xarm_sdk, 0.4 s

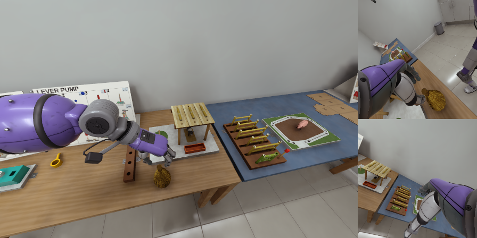R 274 -400 471, 0 0 -100, 100 0 0, 96, tips 15 -12 123, 21 106 124, 4 106 125, -13 107 122. L 337 70 168, 0 -1 -100, -2 100 -1, 40, tips 15 -19 124, 24 -75 125, 6 -75 125, -10 -40 66. Base. Head 0 45. Camera 154 0 550, 71 0 -70, 0 -100 0
right.set_servo_cartesian([273.6, -400.3, 471.3, 179.9, -0.2, 90.0])
right.set_gripper_position(850)
right.move_thumb(14.9, -12.0, 123.1)
right.move_index(21.1, 105.7, 124.2)
right.move_middle(3.9, 106.3, 125.3)
right.move_ring(-12.6, 106.7, 121.6)
left.set_servo_cartesian([336.9, 69.9, 168.1, -179.6, 0.0, -178.7])
left.set_gripper_position(356)
left.move_thumb(15.4, -19.4, 124.2)
left.move_index(23.6, -74.5, 125.4)
left.move_middle(6.3, -74.7, 125.0)
left.move_ring(-9.7, -40.5, 65.9)
base.move(0.0, 0.0, 0.0)
head.move(0.1, 44.7)

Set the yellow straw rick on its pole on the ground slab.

right.set_servo_cartesian([273.7, -400.3, 471.1, 179.9, -0.2, 90.0])
left.set_servo_cartesian([336.3, 70.2, 131.7, -180.1, -0.5, -178.7])
left.set_gripper_position(231)
left.move_thumb(15.4, -25.3, 124.2)
left.move_index(23.6, -65.7, 125.4)
left.move_middle(6.2, -67.6, 125.0)
left.move_ring(-9.7, -40.1, 65.5)
base.move(0.0, 0.1, 0.0)
